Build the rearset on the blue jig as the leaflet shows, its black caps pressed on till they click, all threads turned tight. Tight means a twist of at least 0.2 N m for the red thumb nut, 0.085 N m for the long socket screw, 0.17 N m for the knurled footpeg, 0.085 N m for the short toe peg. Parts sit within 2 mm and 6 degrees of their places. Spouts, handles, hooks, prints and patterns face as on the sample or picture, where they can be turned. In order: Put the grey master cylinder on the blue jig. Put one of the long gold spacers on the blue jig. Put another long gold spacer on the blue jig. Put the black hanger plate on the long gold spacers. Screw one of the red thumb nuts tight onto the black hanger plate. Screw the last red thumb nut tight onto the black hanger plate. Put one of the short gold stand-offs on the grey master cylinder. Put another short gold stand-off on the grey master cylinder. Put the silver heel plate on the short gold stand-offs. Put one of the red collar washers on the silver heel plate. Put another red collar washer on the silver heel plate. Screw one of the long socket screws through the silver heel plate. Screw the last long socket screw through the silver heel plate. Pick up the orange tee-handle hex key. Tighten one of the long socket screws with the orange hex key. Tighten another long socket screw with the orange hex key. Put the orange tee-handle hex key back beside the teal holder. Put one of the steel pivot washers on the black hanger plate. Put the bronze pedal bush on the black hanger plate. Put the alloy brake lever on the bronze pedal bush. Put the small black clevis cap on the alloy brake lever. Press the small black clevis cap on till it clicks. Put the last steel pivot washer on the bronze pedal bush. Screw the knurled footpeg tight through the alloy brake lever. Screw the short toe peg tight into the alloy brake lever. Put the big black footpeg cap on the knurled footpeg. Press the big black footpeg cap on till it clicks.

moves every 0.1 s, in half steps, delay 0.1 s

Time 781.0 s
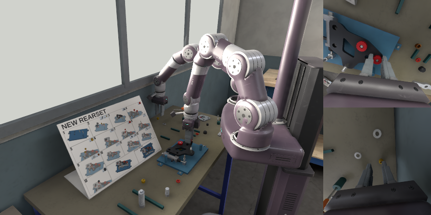C523 R498646562500600499418500558029e542541535 L535643481500600501545500589026e550523455

hold
hold
L502500499
hold
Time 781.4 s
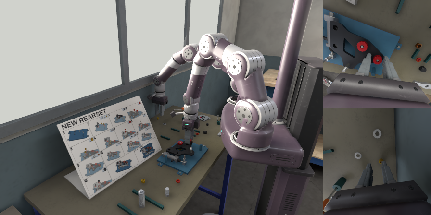C523 R498646562500600499418500558029e542541535 L535643480500600501546500589035e550523455

hold
hold
R493506503 L501482497
R485518510 L497466493500494500500
R486530509 L473466463500462500500
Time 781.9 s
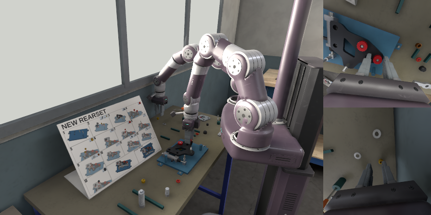C523 R497647562500600499418500558029e542542536 L535642480500600501546500589035e550522454

R493534503 L448474432500430500500
R497528499 L433480410500410500500
R499500498 L520506524500528500500
hold
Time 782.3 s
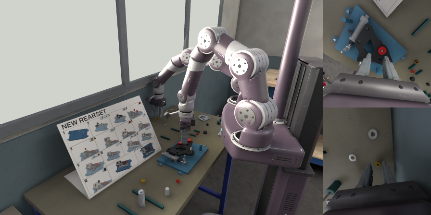C523 R496650564500600499418500558029e540546537 L525636468500600501503499600035e545516444

hold
hold
hold
R498498494504500505489 L493494488500490500500
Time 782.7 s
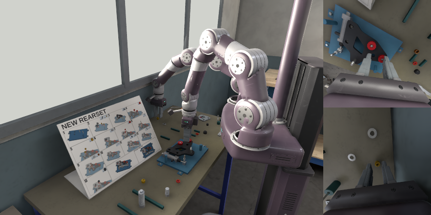C523 R496650564500600499418500558029e540546537 L532638477500600501532500595035e549518450

R499502496509500512500 L485486478500478500500
R501510497509500512500 L470482454500454500500
R501516497507500508509 L453482432500432500500
R499514498 L438486417500418500500
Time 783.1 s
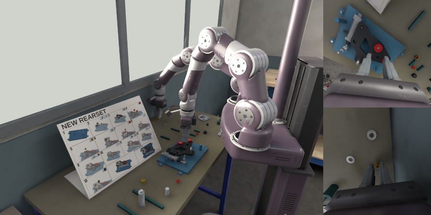C523 R495652564494600503419493558018e541544536 L528636471500600501515499599035e547516446

R499508498503500501478 L432488411500410500500
R499502498 L430490407498404501500
L430490407496404501500
L430490407496406501500
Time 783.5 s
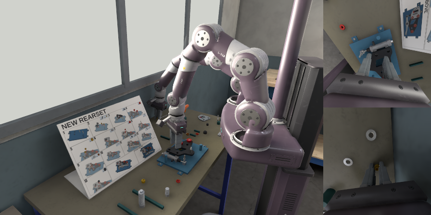C523 R495654564492600506419490557015e541545535 L514633453500600502451499587035e539513434

L429492405498406501500
L430492407498406501500
L431492409498406501500
L433494410498408501500
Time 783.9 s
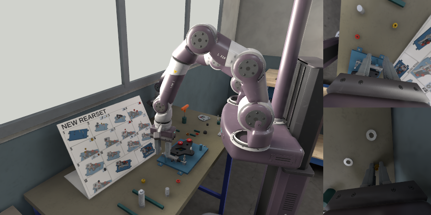C523 R495654563492600506419490557015e541545535 L499631433500600502406499535035e531514421

L437498413498414501500
L444500427496426501500
L454502441496438501500
L470506460498460501500
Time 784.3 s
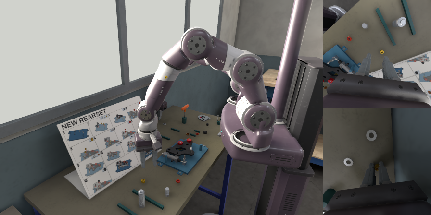C523 R495654563492600506419490557015e541545535 L485631415499600501404500473035e525516411

L484508476498478501500
L496506489498490501500
hold
hold
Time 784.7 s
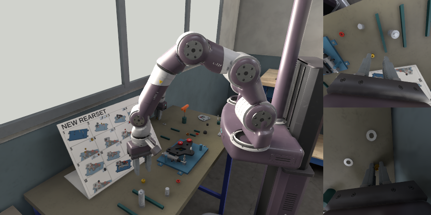C523 R495654563492600506419490557015e541545535 L481632409499600500412500453035e522519408

hold
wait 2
L501500502
hold
hold
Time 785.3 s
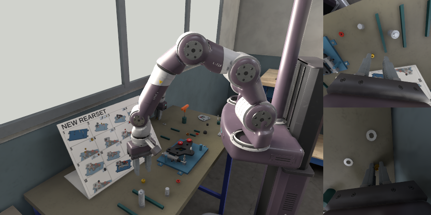C523 R495654563492600506419490557015e541545535 L481633409499600500412499453035e522519408

hold
R503484497
R506470487
R517464451497498499500
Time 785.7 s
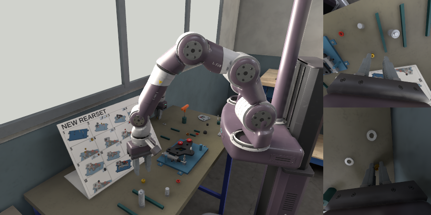C523 R495652563492599506419490557015e541544535 L480633410499600500412499453035e522519408

R531466413496498495500
R540468391495498493500
R542470381495496493500
R540474380493496494500
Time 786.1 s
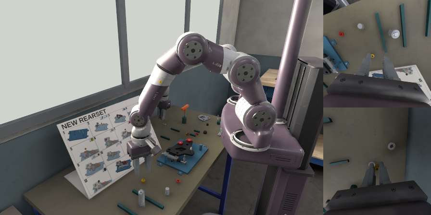C523 R501645544495600504417493556015e543533526 L481633409499600500412499453035e522519408

R538476381493496494500
R533478378495498493500
R528482376496498495500
R521486374495496498500
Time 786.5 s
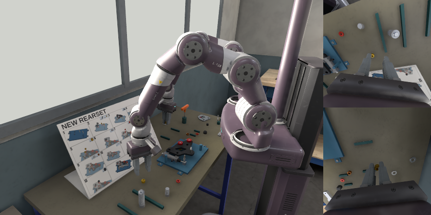C523 R509640519498600502416498554015e546524512 L480633409499600500412499453035e522519408

R514488373495496498500
R507492373497496497500
R501496373
R495498375497498499500
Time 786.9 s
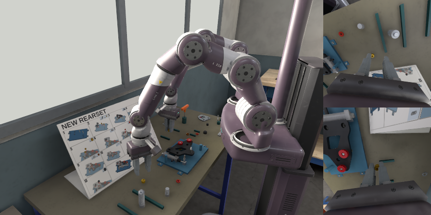C523 R511638492500600501414500552015e548520496 L480633409499600500412499453035e522519408

R495500380496496500500
R496504394
R497508413498498501500
R498512443
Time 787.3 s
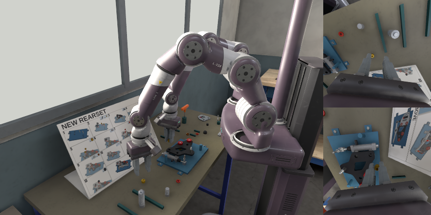C523 R510639468500600500413500550015e547523481 L480633409499600500412499453035e522519408

R498512467
R501506487
R501502497
hold
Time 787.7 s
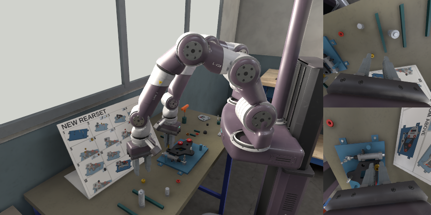C523 R510641461500600500413500550015e546525476 L480633409499600500412499453035e522519408

hold
R502498499
hold
R503500501499498498500
R503506503499498496500
